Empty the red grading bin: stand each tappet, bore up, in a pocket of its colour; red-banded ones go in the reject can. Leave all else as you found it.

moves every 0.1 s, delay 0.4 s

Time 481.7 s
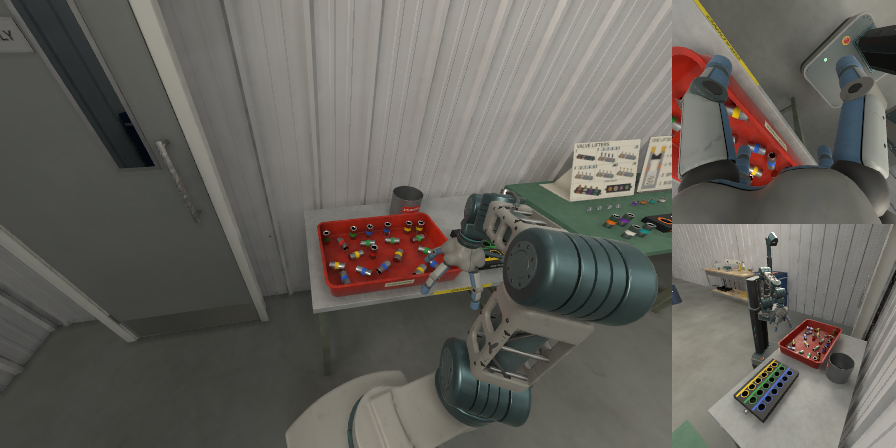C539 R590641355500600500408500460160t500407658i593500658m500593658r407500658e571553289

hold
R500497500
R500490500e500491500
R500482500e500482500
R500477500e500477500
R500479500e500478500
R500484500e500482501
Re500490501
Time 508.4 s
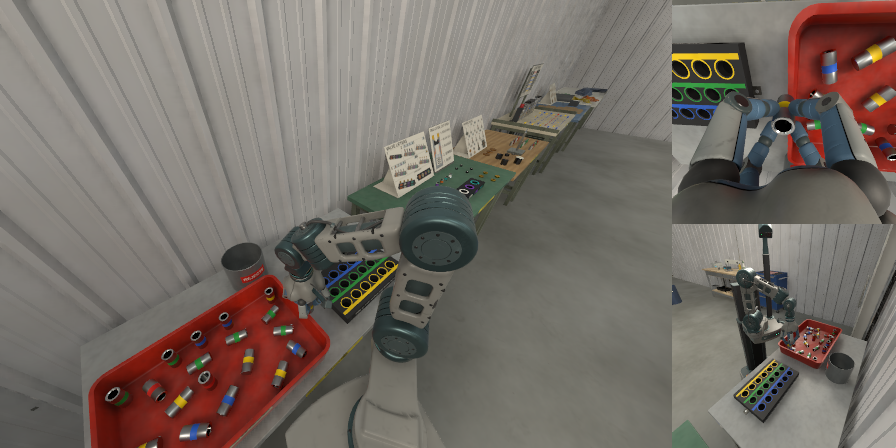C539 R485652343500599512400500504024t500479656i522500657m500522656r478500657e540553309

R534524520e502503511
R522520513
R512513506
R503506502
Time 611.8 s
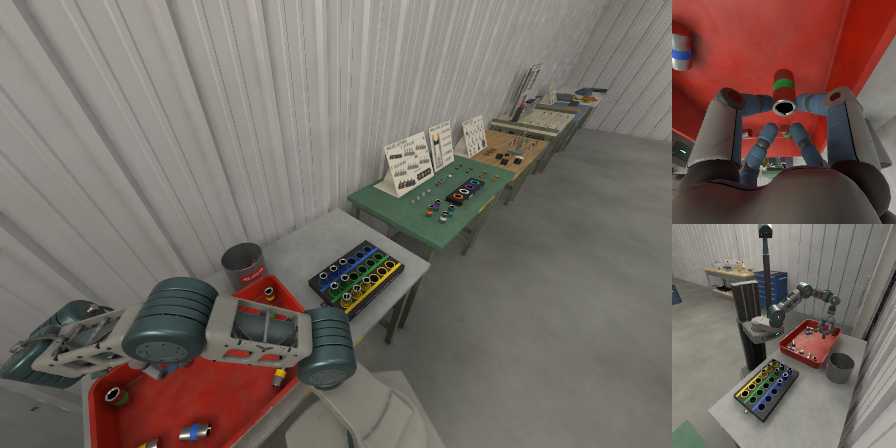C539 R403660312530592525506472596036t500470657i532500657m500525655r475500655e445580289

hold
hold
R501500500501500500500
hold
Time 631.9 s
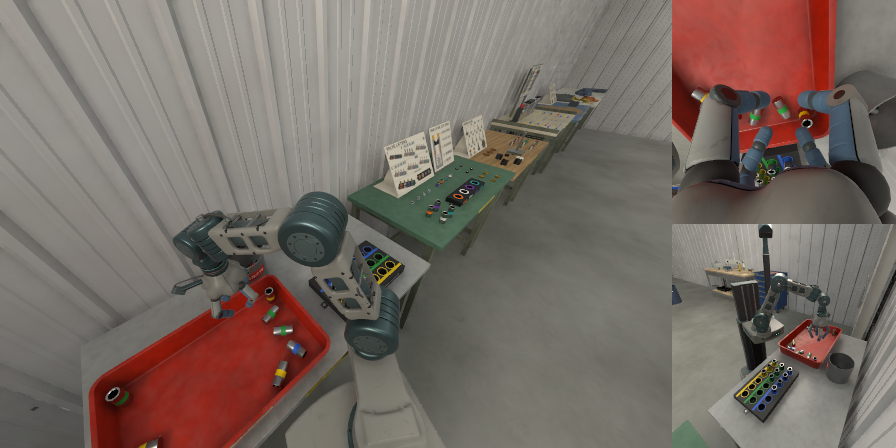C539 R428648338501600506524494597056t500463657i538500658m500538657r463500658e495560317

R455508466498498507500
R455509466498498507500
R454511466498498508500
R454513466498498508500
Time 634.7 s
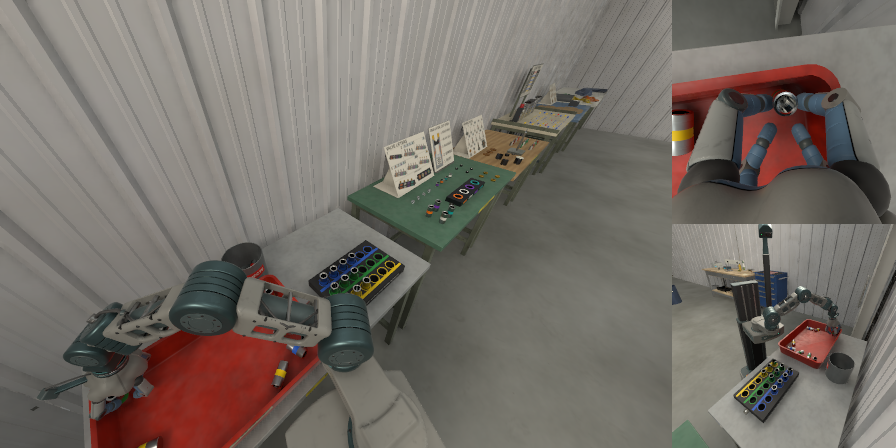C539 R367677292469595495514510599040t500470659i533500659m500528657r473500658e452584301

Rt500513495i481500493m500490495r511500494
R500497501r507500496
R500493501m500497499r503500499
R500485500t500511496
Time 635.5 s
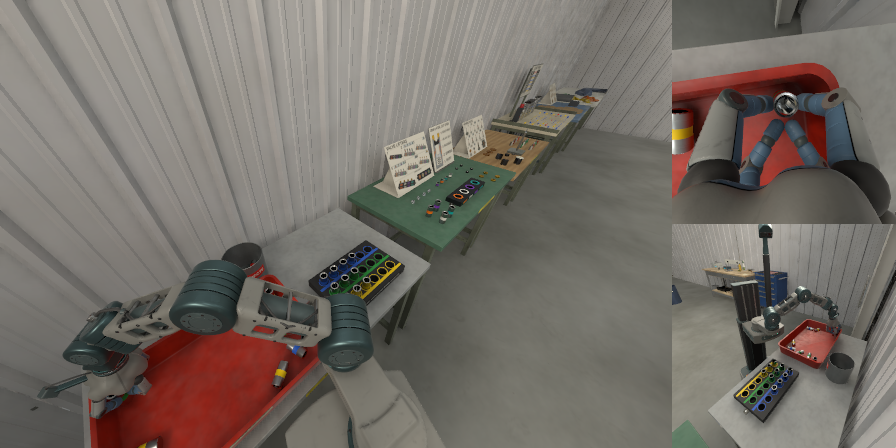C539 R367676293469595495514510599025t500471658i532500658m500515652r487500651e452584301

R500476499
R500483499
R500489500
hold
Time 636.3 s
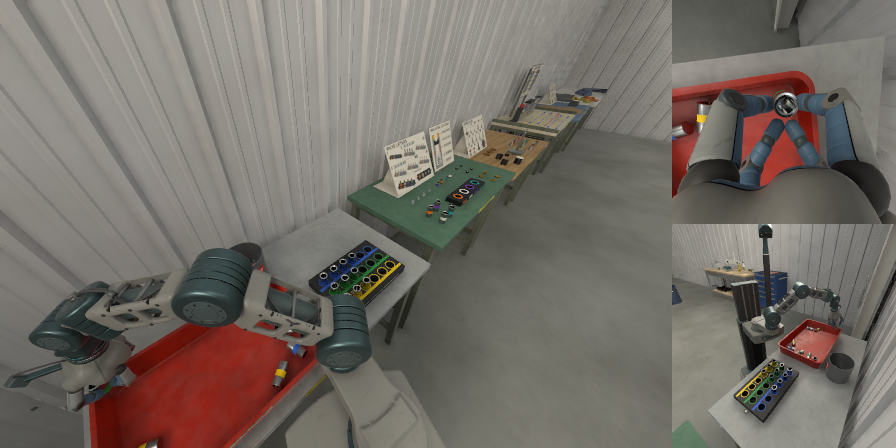C539 R367659293469595495514510599025t500471658i532500658m500515652r488500652e456577301

R526495517
R536494522
R544493528e540485519
R548493530
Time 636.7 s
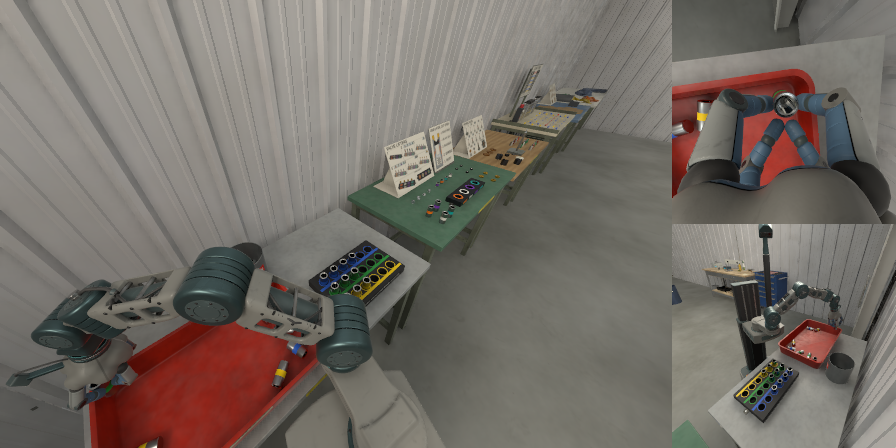C539 R369659294469595495514509599025t500471658i532500658m500515652r488500652e457576301

R550494532499499499500
R549494531
R549495531
R550495531
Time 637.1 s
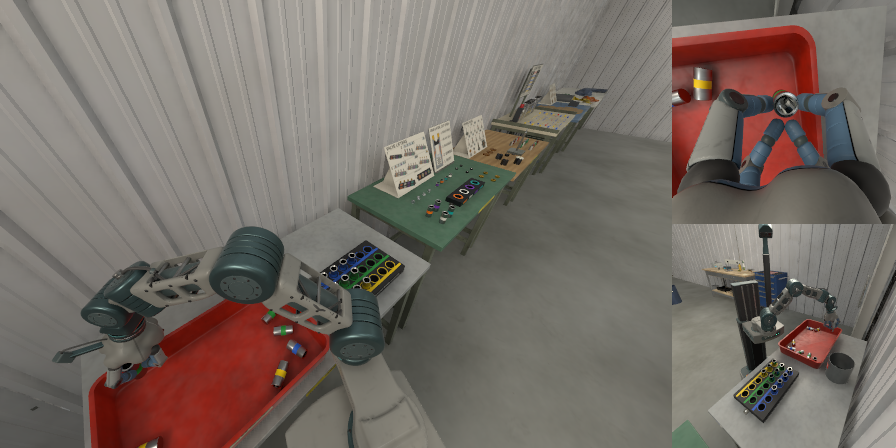C539 R384657303469595495514509599025t500471658i532500658m500515652r488500652e469571307

R550496531
R549496532
R549497531
R549497531500499499500
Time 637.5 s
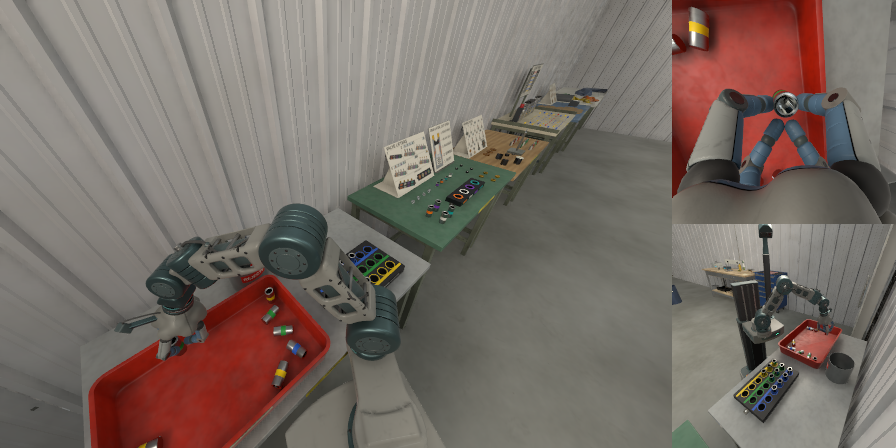C539 R404655317469595495513510599025t500471658i532500658m500515652r488500652e487564314

R549497531
R549497532
R549498532
R550498532499500499500
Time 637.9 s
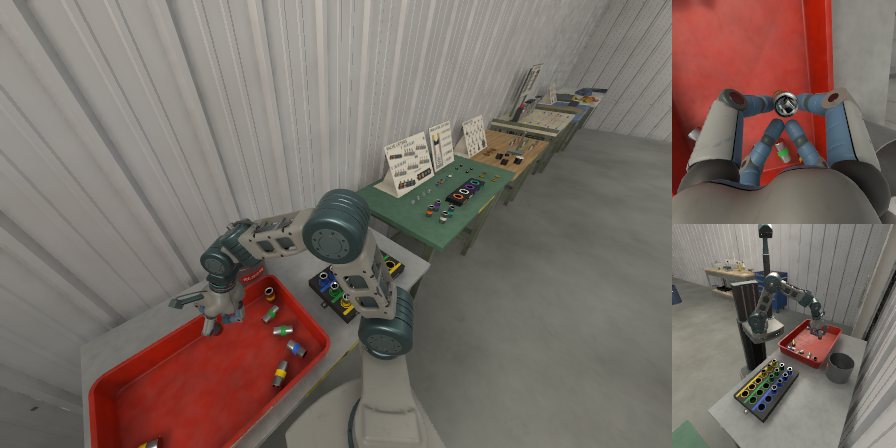C539 R424653330469595494513510599025t500471658i532500658m500515652r488500652e505559318

R549499531
R549499531
R549499532
R549499532
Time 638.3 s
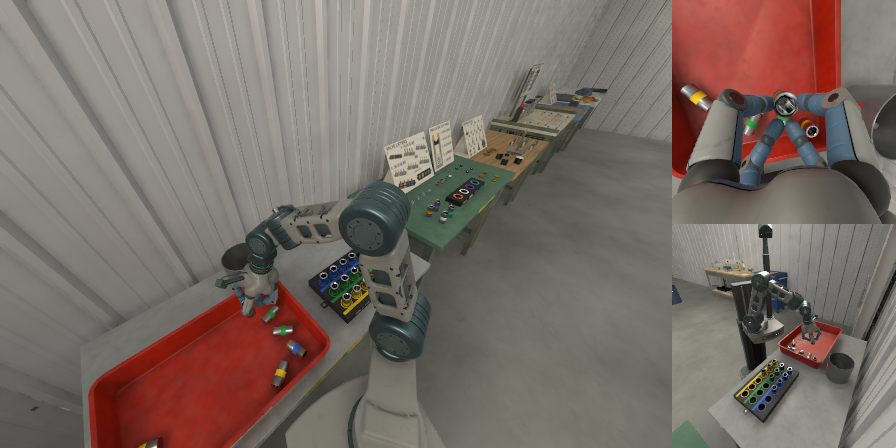C539 R445652343469595494512510599025t500471658i532500658m500515652r488500652e520556320

R549500531e525503505
R549500531i481501493
R550500531i481501493
R549500532500499500500i481501493
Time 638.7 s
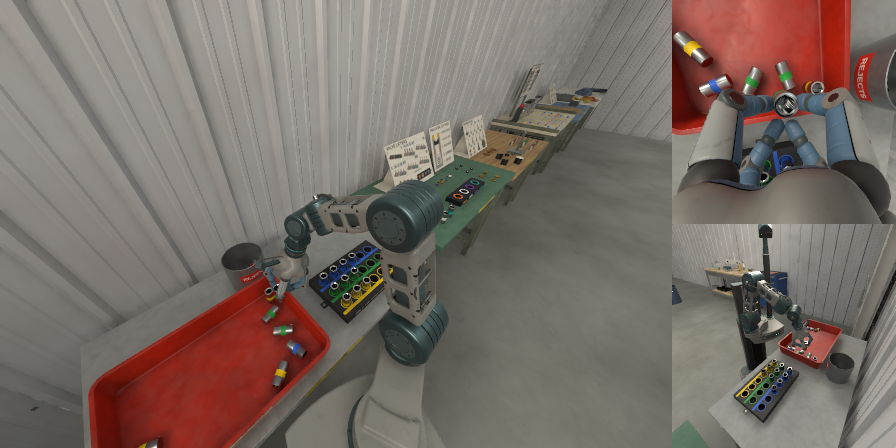C539 R465652356470595494512510599025t500471658i532500658m500515652r488500652e532556321

R549501532i481501493
R550501531i481501493
R549501531i481501493
R548502531i481501493
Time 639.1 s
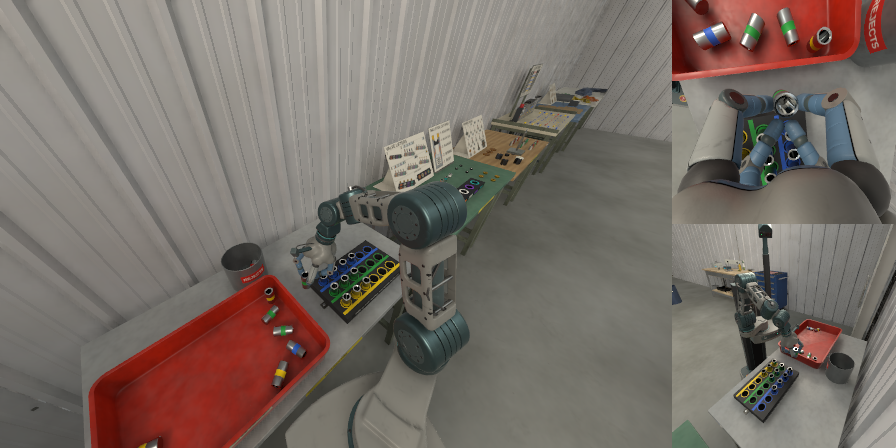C539 R485653369470595494512510599025t500471658i532500658m500515652r488500652e541557323

R549503531499500499500i481502493
R548504531i481502493
R547505531i481502493
R545507528i481502493e520517520
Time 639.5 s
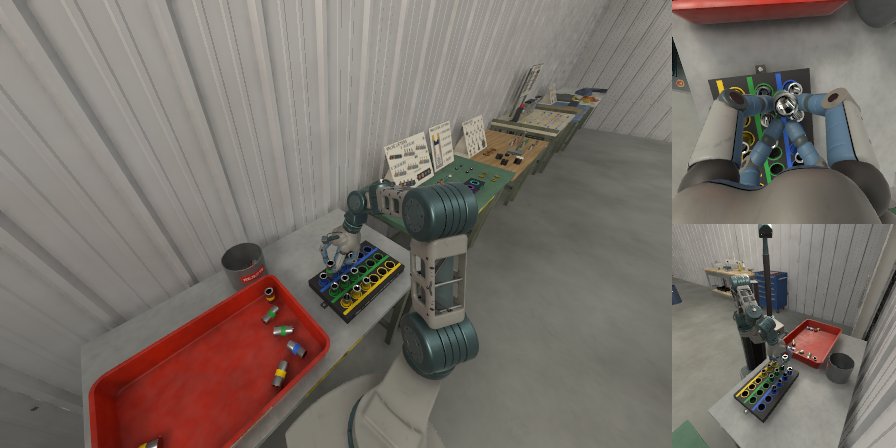C539 R506653383470595493511511599025t500471658i532500658m500515652r488500652e549559328

R536511522i481502493
R526516516i481502493
R513521509i481502493
R505522504i481502493
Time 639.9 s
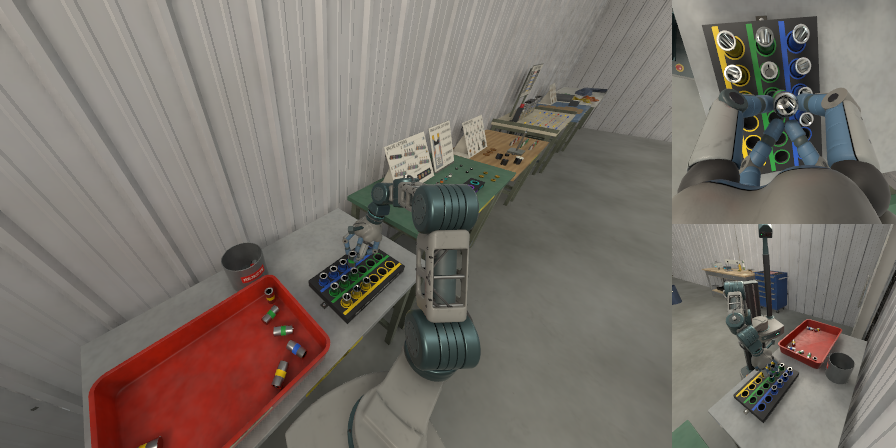C539 R526655396471595492511512599025t500471658i532500658m500515652r488500652e555564337

R501518500i481502493
R499511500i481502493
R499505500i481502493
Ri481502493
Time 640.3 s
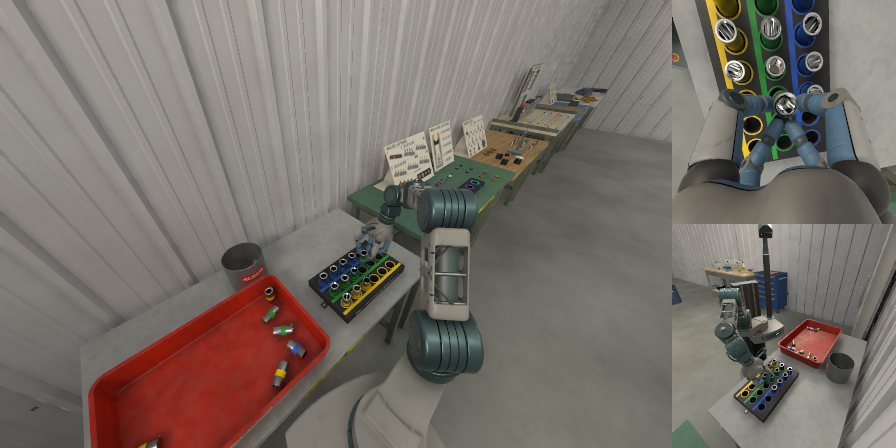C539 R535662402471595492511512599025t500471658i532500658m500515652r488500652e561570343

Ri481502493
Ri481502493
Ri481502493
R500502499i481502493
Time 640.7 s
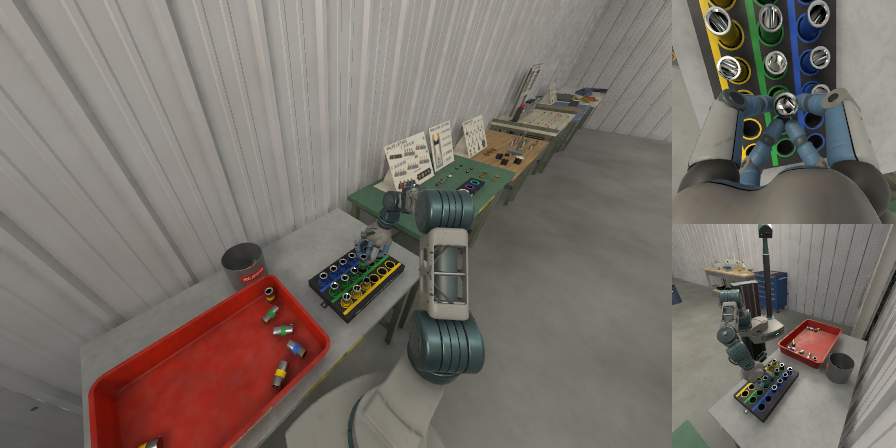C539 R535667402471595492511511599025t500471658i532500658m500515652r488500652e561571345

R500507498i481502493
R500510498i481502493
R500510499i481502493
R500509499i481502493
R500510500i481502493
R500511500t500506498i490501497
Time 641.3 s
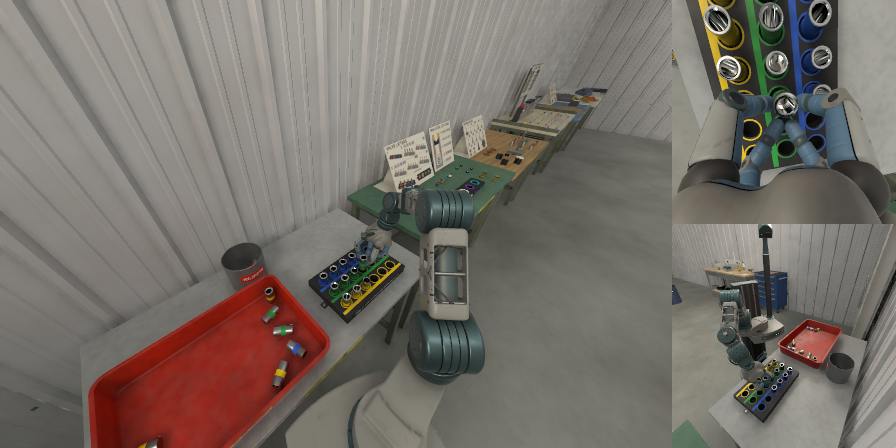C539 R535668401471595493511511599025t500471658i532500658m500515652r488500652e561571345

R500511500t500499500i501500500
R500508499t500498500i502500500m500502500r498500500
Rt500496499i504500499m500505500r495500500
Rt500492499i507500499m500513502r485500502
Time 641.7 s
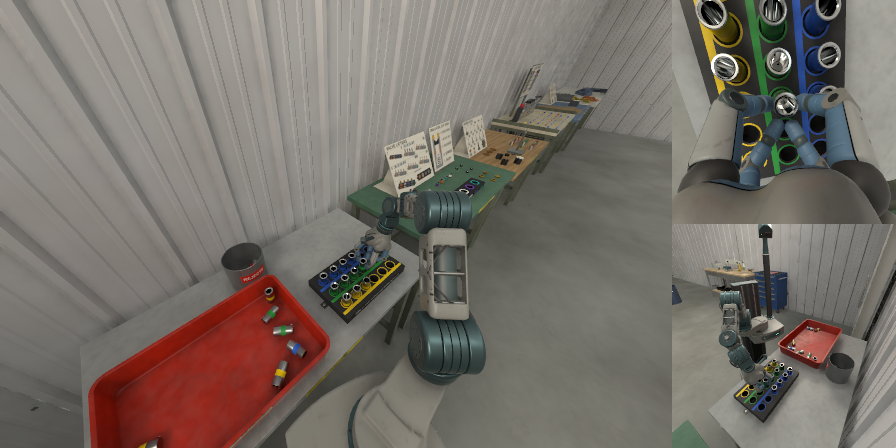C539 R535673401471595493511511599025t500471658i532500658m500515652r488500652e561573347

R500500500i506500499m500515504r482500504
Rt500497500i502500499m500514504r484500504
R500499500t500501500i498500499m500510503r489500503
R500493500i497500500r494500502
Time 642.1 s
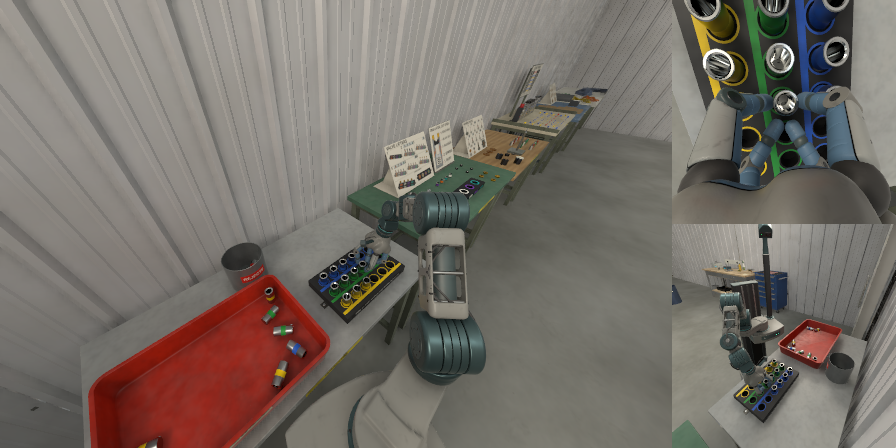C539 R535676401471595493511511599030t500468658i535500659m500517652r486500652e560574348

R499485500500499500500i497500500
R496475499501498499500m500502501r498500501
R490470496503495499500t500499500i501500500m500503500r497500500
R481473492505491499500i501500500m500502500r497500500
